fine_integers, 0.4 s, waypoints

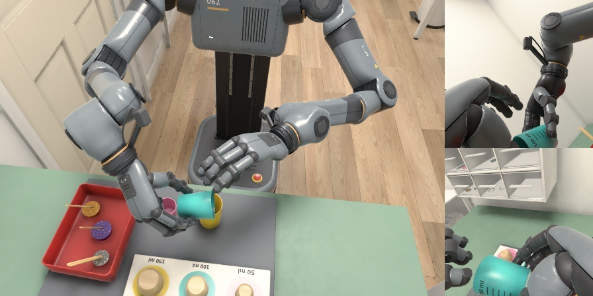R 693 -19 184, -28 66 -70, 96 20 -19, 40, tips 17 18 123, 26 76 125, 6 73 124, -14 42 56. L 640 36 215, 60 -57 -56, -42 37 -83, 78, tips 17 0 124, 28 -93 125, 6 -94 125, -17 -94 121. Camera 976 98 752, -60 -10 -79, -17 99 0
69278,-1869,18423,-15772,-17952,-4374,3988,1682,1786,12335,2616,7569,12477,560,7279,12434,-1351,4223,5622,64028,3558,21450,-10096,22796,-12267,7763,1684,46,12385,2782,-9339,12499,560,-9395,12480,-1682,-9408,12127

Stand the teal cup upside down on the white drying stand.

72999,-1424,17577,-12792,-25490,-4985,2544,1797,3105,12126,2522,6841,12375,560,6557,12251,-1338,4227,5612,59892,4046,16346,-5343,23184,-6491,7716,1688,8,12391,2752,-9366,12495,560,-9346,12482,-1649,-9441,12122
